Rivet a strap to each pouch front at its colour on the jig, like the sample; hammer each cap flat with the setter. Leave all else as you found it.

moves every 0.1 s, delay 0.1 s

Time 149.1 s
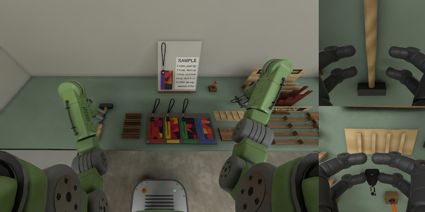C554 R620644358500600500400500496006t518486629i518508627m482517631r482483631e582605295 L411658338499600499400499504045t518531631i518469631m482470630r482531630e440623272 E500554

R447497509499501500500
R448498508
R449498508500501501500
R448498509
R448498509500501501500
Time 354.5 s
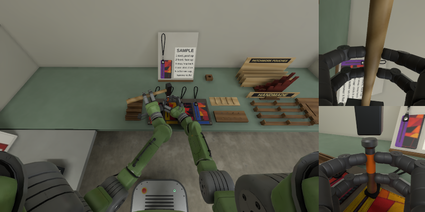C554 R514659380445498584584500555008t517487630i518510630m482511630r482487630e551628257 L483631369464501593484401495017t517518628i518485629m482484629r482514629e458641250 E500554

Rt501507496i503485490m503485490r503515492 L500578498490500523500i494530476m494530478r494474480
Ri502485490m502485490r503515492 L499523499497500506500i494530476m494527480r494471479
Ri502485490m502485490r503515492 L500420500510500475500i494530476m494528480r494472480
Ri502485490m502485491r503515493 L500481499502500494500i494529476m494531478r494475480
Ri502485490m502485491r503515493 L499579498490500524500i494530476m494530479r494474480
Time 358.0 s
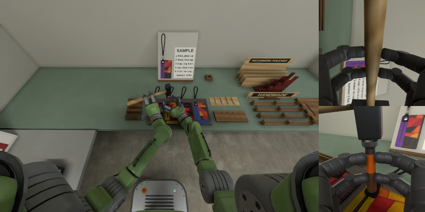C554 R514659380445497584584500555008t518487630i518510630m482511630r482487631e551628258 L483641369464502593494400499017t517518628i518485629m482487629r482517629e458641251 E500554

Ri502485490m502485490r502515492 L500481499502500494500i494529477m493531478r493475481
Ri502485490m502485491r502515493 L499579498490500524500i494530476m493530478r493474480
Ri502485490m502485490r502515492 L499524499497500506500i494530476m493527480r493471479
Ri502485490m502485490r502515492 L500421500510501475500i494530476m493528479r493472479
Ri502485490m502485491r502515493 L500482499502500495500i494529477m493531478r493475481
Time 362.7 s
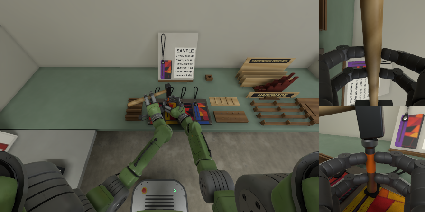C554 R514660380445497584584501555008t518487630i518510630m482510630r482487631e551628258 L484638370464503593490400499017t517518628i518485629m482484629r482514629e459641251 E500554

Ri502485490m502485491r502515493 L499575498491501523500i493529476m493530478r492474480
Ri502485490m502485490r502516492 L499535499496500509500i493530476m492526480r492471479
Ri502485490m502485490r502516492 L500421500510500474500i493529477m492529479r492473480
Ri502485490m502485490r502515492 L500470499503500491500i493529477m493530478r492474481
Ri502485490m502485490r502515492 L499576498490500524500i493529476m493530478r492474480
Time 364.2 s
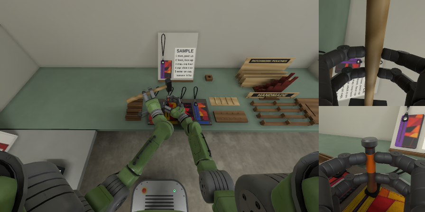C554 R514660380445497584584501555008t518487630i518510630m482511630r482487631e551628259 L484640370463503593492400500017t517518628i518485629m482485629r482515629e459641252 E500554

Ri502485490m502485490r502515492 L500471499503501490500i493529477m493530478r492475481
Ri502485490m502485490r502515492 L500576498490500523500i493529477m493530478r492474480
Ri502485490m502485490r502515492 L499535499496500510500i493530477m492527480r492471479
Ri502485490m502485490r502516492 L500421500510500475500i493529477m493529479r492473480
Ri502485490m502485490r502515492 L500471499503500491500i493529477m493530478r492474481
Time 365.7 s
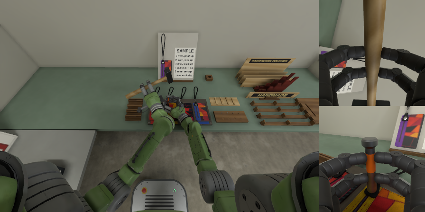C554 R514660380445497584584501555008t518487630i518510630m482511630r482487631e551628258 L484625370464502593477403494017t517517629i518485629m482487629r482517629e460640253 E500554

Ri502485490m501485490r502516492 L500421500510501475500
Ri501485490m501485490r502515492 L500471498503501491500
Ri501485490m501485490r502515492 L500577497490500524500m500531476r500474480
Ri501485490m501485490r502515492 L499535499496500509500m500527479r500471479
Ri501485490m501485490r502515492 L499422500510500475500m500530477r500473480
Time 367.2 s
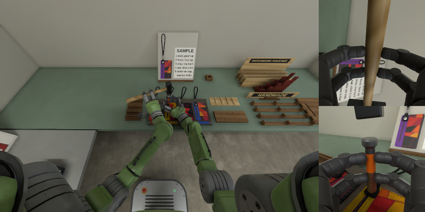C554 R514660380445497584584501555008t518487630i518510630m482510630r482487631e551628257 L484629370464502593480402495016t517518629i518485630m482485630r482515629e459640252 E500554

Ri501485490m501485490r501515492 L500461498505500486500
Ri501485490m501485490r501515492 L500486499
Ri501485490m501485490r501515492 L499498500
Ri501485490m501485490r501515492
Ri501485490m501485490r501515492 L500500499
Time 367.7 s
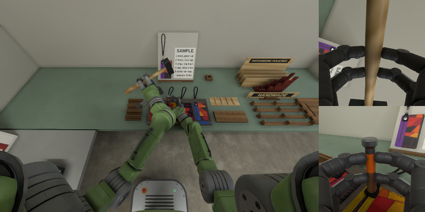C554 R514660380445497584584501555008t518487630i518510630m482510630r482487631e551628258 L484608370465503594459410487016t517518629i518485630m482485629r482515629e462637256 E500554

Ri501485490m501485490r501515492 L500509498499500502500
Ri501485490m501485490r501515492 L501527499497501508500
Ri501485490m501485490r501515492 L501580500491500525500
Ri501485490m501485490r501515492 L500621500486500538500
Ri501485490m501485490r501515492 L499537499496500510500
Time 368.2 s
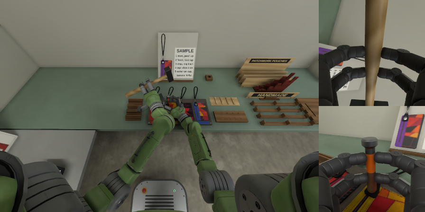C554 R514660380445497584584501555008t518487630i518510630m482510630r482487631e551628258 L484625370464503593477403494016t517518629i518485630m482485629r482515629e460640253 E500554

Ri501485490m501485490r501515492 L500422499509500474500
Ri501486490m501485490r501515492 L500470498503500490500
Ri501486490m501485490r501515492 L500575498491500523500
Ri501485490m501485490r501515492 L499534499496500509500m500527478r500471478
Ri501485490m501485490r501516492 L500421500510501475500
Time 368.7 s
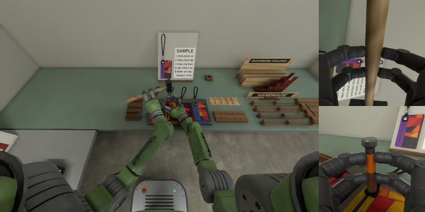C554 R514660380445497584584501555008t518487630i518510630m482511630r482487631e551629259 L484640370464503593492400500016t517518629i518485630m482486629r482515629e459641252 E500554

Ri501485490m501485490r501515492 L500470499503500491500i500529477m500530477r500474480
Ri501485490m501485490r501515492 L499576498490500524500
Ri501485490m501485490r501515492 L499535499496500509500
Ri501485490m501485490r501516492 L500421500510500474500
Ri501486490m501485490r501515492 L500471499503500491500
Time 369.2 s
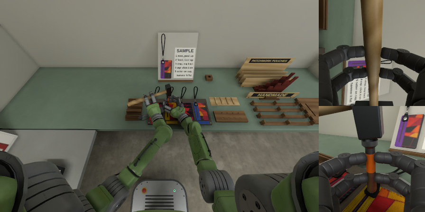C554 R514660380445497584584501555008t518487630i518510630m482510630r482487631e551628258 L484638370464503593489401499016t517518629i518485630m482484629r482514629e459641251 E500554

Ri501485490m501485490r501515492 L500577498490500524500
Ri501485490m501485490r501515492 L499535498496500510500r500471478
Ri501485490m501485490r501516492 L499422499510500475500r500473479
Ri501486490m501485490r501515492 L499472499503500491500r500475481
L500577498490500524500
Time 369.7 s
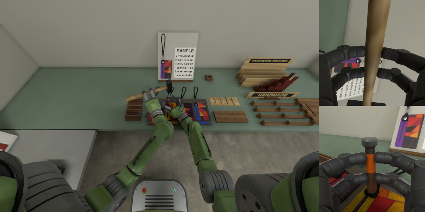C554 R514660380445497584584501555008t518487630i518510630m482510630r482487631e551628258 L484621370464502593474404491017t517517629i518485630m482486629r482516629e460640252 E500554

Ri501485490m501485490r501515492 L499535499496500509500m500527479r500471479
Ri501485490m501485490r501516492 L500421500510501474500
Ri501485490m501485490r501515492 L500471499503500491500m500530477r500474481
L500576498491500524500
Ri501485491m501485490r501515492 L499536499496500510500m500527479r500471479
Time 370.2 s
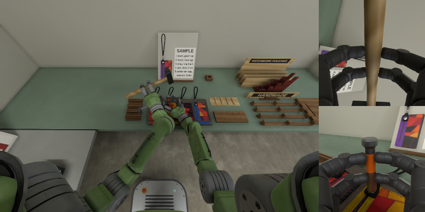C554 R514660380445497584584501555008t518487630i518510630m482511630r482487631e551628258 L484625370464503593477403494017t517518629i518485630m482487629r482517629e460640253 E500554

Ri501485491m501485490r501516492 L499422500510500475500m500529477
Ri501486490m501485490r501515492 L499472499502500491500r500475481
L500576497490500523500
L499536498496500510500m500527479r500471479
Ri501485490m501485490r501516492 L500422500510500475500
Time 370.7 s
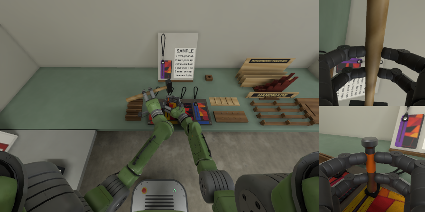C554 R514660380445497584584501555008t518487630i518510630m482511630r482487631e551629258 L484640370464504593492400501016t517518629i518485630m482485629r482515629e459641252 E500554

Ri501485490m501485490r501515492 L500471499503500491500m500530477r500474481
L500576498491500524500
L499535499496500509500m500527478r500471479
L499422500510501474500
L499471499503500491500m500530477r500475481
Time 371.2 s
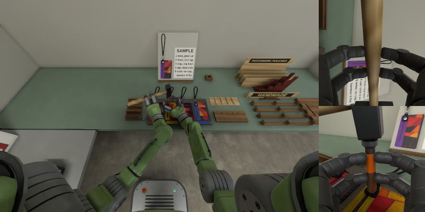C554 R514660380445497584584501555008t518487630i518510630m482510630r482487631e551628258 L484638370464502593490401498016t517518629i518485630m482484629r482514629e459641252 E500554

L500577498490500524500
L500535498496500510500m500527478r500471479
Ri501485490m501485490r501516491 L500421499510500475500
Ri501486490m501485490r501515492 L500472499502500491500r500475481
L500576498490500523500
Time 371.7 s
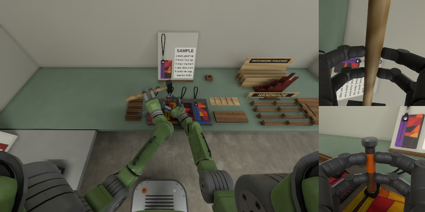C554 R514660380445497584584501555008t518487630i518510630m482510630r482487631e551628257 L484625370464502593477403493016t517518629i518485630m482484629r482514629e460639252 E500554

L499535499496500509500r500471479
Ri501485490m501485490r501516492 L499422500510500475500
L499472499503500491500m500530477r500475481
L500576498491500524500
L499535498496500510500m500527478r500471479
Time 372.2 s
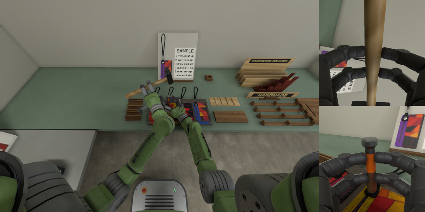C554 R514660380445497584584501555008t518487630i518510630m482511630r482487631e551628258 L484625370464503593477403494017t517518629i518485630m482487629r482517629e460639253 E500554

L500422500510501475500r500473480
L500472499503500491500r500475482
L499578498490500524500
L499548498494500514500r500471480
L500436500508500479500
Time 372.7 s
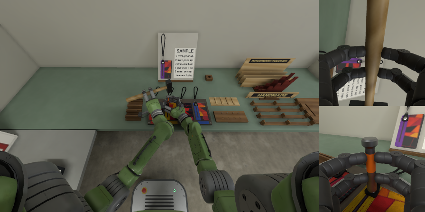C554 R514660380445497584584501555008t518487630i518510630m482511630r482488631e551629258 L484640370464503593493400501016t517518629i518485630m482486629r482516629e459641252 E500554

L499406499511500470500
L499423498509500475500m500530476r500474481
L499461498505500486500
hold
L500499500
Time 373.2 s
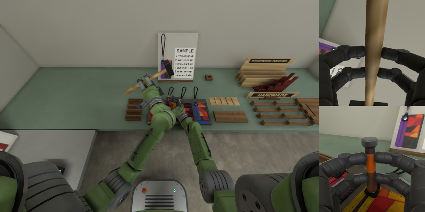C554 R514660380445497584584501555008t518487630i518510630m482511630r482488631e551628258 L484608370465503594459410488016t517518629i518485630m482485629r482515629e462637256 E500554

hold
hold
hold
R499495498
R499486498
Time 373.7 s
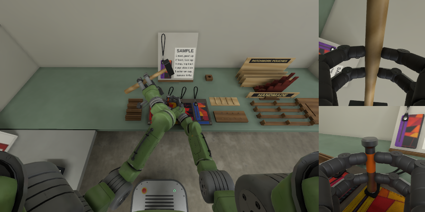C554 R514660380445498584584501555008t518487630i518510630m482511630r482488631e551628258 L484608370465502594459410487016t517518629i518485630m482485629r482515629e462637256 E500554

R500480500
R500482499
R500488498
hold
hold
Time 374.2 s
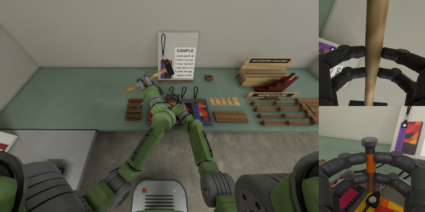C554 R514653379445498584584501555008t518487630i518510630m482511630r482488631e551626255 L484608369465502594459410487016t517518629i518485630m482485629r482515629e462637255 E500554

hold
R499499499
R498499499 L498498498
R491499498 L491498497500499498500
R482499498500499500500e498498503 L483498495500497498500e498501499
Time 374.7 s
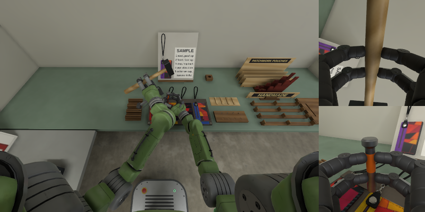C554 R513653379445497584584501555008t518487630i518510630m482511630r482488631e551626255 L483608369465503594459410487016t517518629i518485630m482485629r482515629e462637255 E500554

R471499499e496500504 L472499494500495499500
R463500499500498500500e495502505 L465499493500494499500
R461500498e494502507 L463498493500494499500
R465499498500498500500e494502507 L466498493500494498500
R473500498 L475499494500495498500e494498494
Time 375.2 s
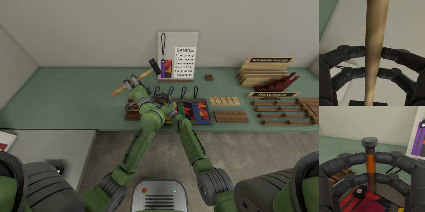C554 R496652379443498582582502557008t518487630i518510630m482511630r482488631e549625257 L467607366456504590460410484016t517518629i518485630m482485629r482515629e458638251 E500554

R482499499 L484498496501496499500
R492499499 L492498497
hold
hold
hold
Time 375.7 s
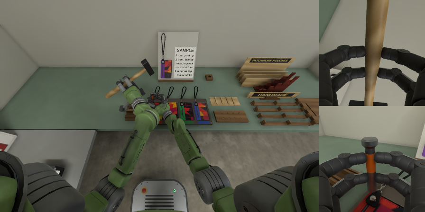C554 R490653379442498582582502558008t518487630i518510630m482511630r482488631e547627259 L460608365452504588461410482016t517518629i518485630m482485629r482515629e456638249 E500554

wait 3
L501498498
R501499499
hold
L501498499
hold
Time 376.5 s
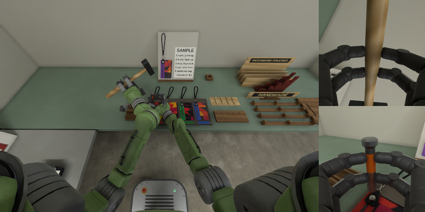C554 R490653379442498582582502558008t518487630i518510630m482511630r482488631e547627259 L461608365452504588461410482016t517518629i518485630m482485629r482515629e456638249 E500554

hold
R499505498500499499500
R499512498
R500513499
R500510499
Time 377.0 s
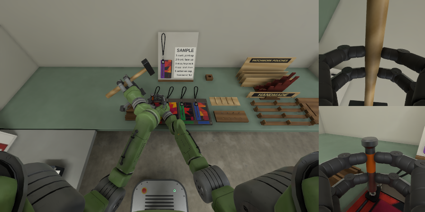C554 R490657379442498581581501558008t518487630i518510630m482511630r482488631e547627259 L461608365452504588461410482016t517518629i518485630m482485629r482515629e456638249 E500554

R500508499
R500507499 L500498498
R500504498
R500504498
hold
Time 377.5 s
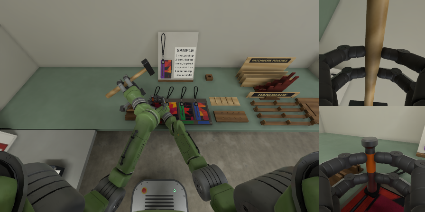C554 R489659379442498581581501558008t518487630i518510630m482511630r482488631e546629261 L461608365452504588461410482016t517518629i518485630m482485629r482515629e456638250 E500554

hold
L500509500498500502500
L500530501495500508500
L500586501487500525500
L500617500482500534500
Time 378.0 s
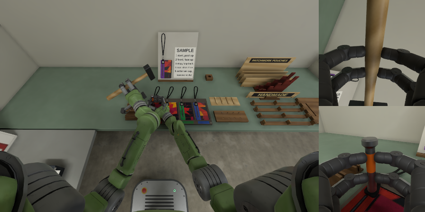C554 R489659380442498581581501558008t518487630i518510630m482511630r482488631e546629261 L461618366452503587471405488016t517518629i518485630m482486629r482515629e455639249 E500554

L500524499496500506500
L500420499512501475500
L500480498502500494500t501481487r500475483
L500578498487500523500
L500521500497500505500m500527477r500471481
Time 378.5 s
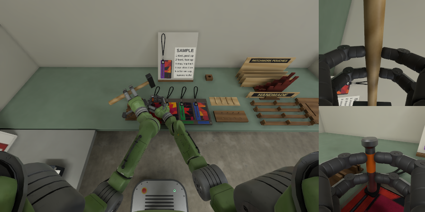C554 R489659380442498581581501558008t518487630i518510630m482511630r482488631e546629262 L461634366451505587486401498016t518518629i518486630m482485629r482515629e454640247 E500554

R500504499499500500500 L500420500513500475500
L500481498503500495500r500475482
L500578497487500523500m500530476
L500522499497500505500t500481488m500527477r500471480
L500420500514501476500
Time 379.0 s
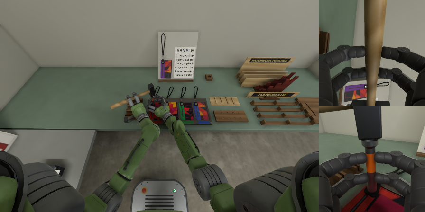C554 R489659380442498581581501558008t518487630i518510630m482511630r482488631e546629262 L461641366451504587493400501017t518518629i518485630m482487629r482517629e453641245 E500554

L500481499503500495500m500530475r500475482
L500579498487500522500
L500522499496500505500m500528477r500472481
L500420500513500476500
L500481499503500495500i500529478m500531476r500476483
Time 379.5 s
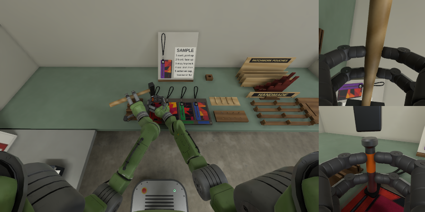C554 R490659380442498581581501558008t518487630i518510630m482511630r482488631e547629261 L461630366451504587483402495017t518518629i518485630m482484629r482514629e453641245 E500554

L500579498487500523500m500530475r500474481
L499523499497500505500m500527476r500471480
L500421500513501476500
L500481499502500495500r500475483
L500579498487500522500
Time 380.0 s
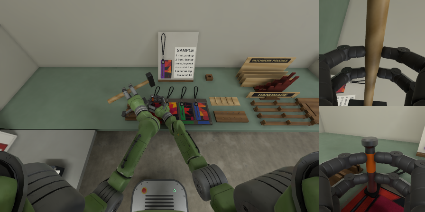C554 R490659379442498581581501558008t518487630i518510630m482511630r482488631e547629261 L461621366452503588475404490017t518518629i518485630m482486629r482516629e454640246 E500554

L500523499497500505500r500472480
L500421499514500476500
L500481499503500494500r500475482
L500578498487500523500
L499523499497500506500m500527477r500471480
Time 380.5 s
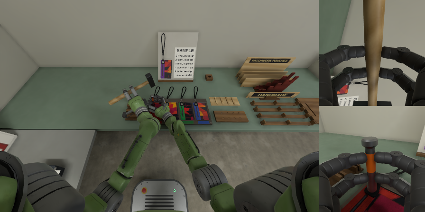C554 R489659380442498581581501558008t518487630i518510630m482511630r482488631e546629262 L461634366451505587485401497017t518518629i518485630m482485629r482515629e454640247 E500554

L500421500513501476500t500481487m500529476r500473481
L500481499502500494500r501476483
L500578497487500522500r501475482
L500523499497500506500m501527477r501471480
L500421500514500476500
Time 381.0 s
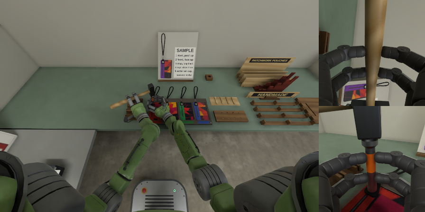C554 R489659380442498581581501558008t518487630i518510630m482511630r482488631e546629262 L461641366451504587493400501017t519517629i518485630m482487629r482517629e453641245 E500554

L500481499503500494500m501530475r501475482
L500579498487500523500
L500522499497500506500i501529477m501527476r501471480
L500421500513501476500
L500481499502500494500i501529478m501531476r501475483
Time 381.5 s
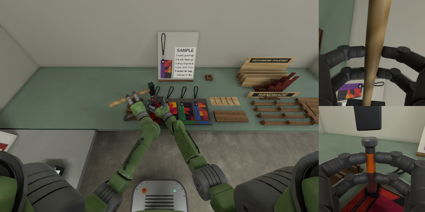C554 R489659379442498581581501558008t518487630i518510630m482511630r482488631e547629261 L461630366451503587483402494017t519518629i518485630m482485629r482514629e454641245 E500554

L500579497487500522500i501529478m501530476r501475482
L500523499497500505500i501529477m501528476r501471480
L500421500513500476500i501529478m501529476r501473481
L500480499503500495500i501529478m501531475r501475482
L500579497487500523500
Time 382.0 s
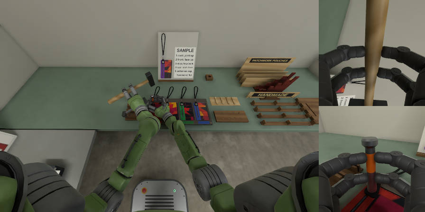C554 R490659379442498581581501558008t518487630i518510630m482511630r482488631e547629261 L461621366452503587475404489017t519517629i518485630m482486629r482516630e454640247 E500554

L500523499497500505500i501529478m501527476r501471480
L500421500513501476500i501529478m501529475r501473480
L500481499503500495500i501529478m501531475r501475482
L500581497487500523500i501529478m501530475r501474481
L499537499494500509500i501529478m501527476r501471480
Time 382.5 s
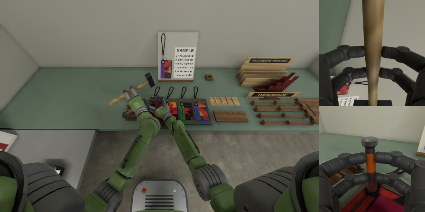C554 R489659380442498581581501558008t518487630i518510630m482511630r482488631e546629262 L461634366451504587486401497017t519518629i518485630m482485629r482515629e454640247 E500554

L499430500512500479500i501529478m501529475r501473480
L500405499515500472500i501529478m501530475r501474482
L500427497512501478500i501529478m501530475r501474482
L500463498506500488500i501529478m501530475r501474481
L500487500i501529478m501530475r501474481
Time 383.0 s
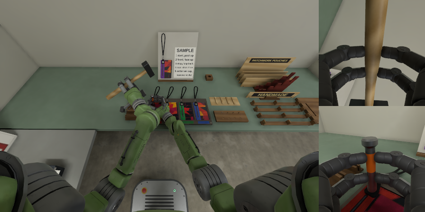C554 R489659380442498581581501558008t518487630i518510630m482511630r482488631e546629261 L461608366453504588462409483017t519518629i518485630m482485629r482515629e456638249 E500554

L500498500501500499500i501529478m501530475r501474481
Li501529478m501530475r502474481
Li502529478m501530475r502474481
L500501499501500500500i502529478m501530475r502474481
L501511499500500503500i502529478m501530475r502474481
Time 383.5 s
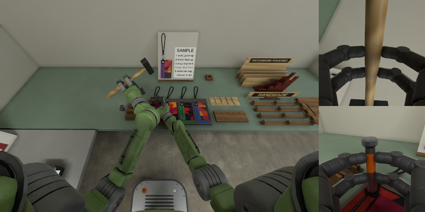C554 R489659380442498581581501558008t518487630i518510630m482511630r482488631e546629261 L461608366453504588461410483017t519518629i518485630m482485629r482515629e456638250 E500554

L502532499498500509500i502529478m502530475r502474481
L502587500488500526500i502529478m502530475r502474481
L501618499482500535500i502529478m502530475r502474481
L499524498497500506500i502529478m502529475r502473481
L500420499513500475500i502530478m502528476r502472480
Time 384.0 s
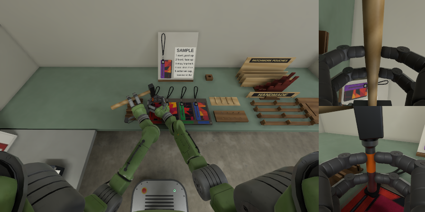C554 R490659380442498581581501558008t518487630i518510630m482511630r482488631e546629261 L461642366452501587495400498017t519517629i518484630m482488629r482518629e453642245 E500554

L500480499502500494500i502529479m502530475r502475482
L500577498487500522500i502529479m502530475r502474482
L499522499497500505500i502529478m502527476r502471480
Ri500486491r500516491 L500421500513500476500i502530478m502528476r502472481
L500481499502500495500i502529478m502530475r502475482
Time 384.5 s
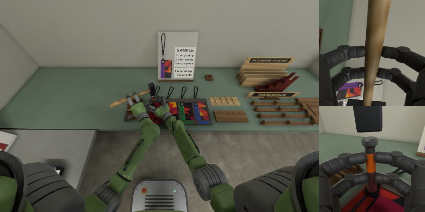C554 R490659380442498581581501558008t518487630i518510630m482511630r482488631e547629261 L461631366452501588484402492017t519518629i518485630m482485629r482515629e453641244 E500554

L500578498487500523500i502529479m502530475r502474482
L499523499497500505500i502529478m502527476r502471480
L500422500513501476500i502529478m502529476r502473481
L500482499502500495500i502529478m502530475r502475482
L500579498487500523500i502529478m502530474r502474481
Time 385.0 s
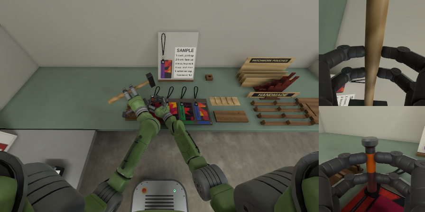C554 R490659379442498581581501558008t518487630i518510630m482511630r482488631e547629261 L462621366452500588476404487017t519517629i518485630m482486629r482516629e454640246 E500554

L500523499497500505500i502529478m502527476r502471480
L500421500513500476500i502529478m502528476r502473481
L500481499502500495500i502529478m502530475r502475482
L500579498487500523500i502529479m502530475r502474482
L499523498497500505500i502529478m502527476r502471480
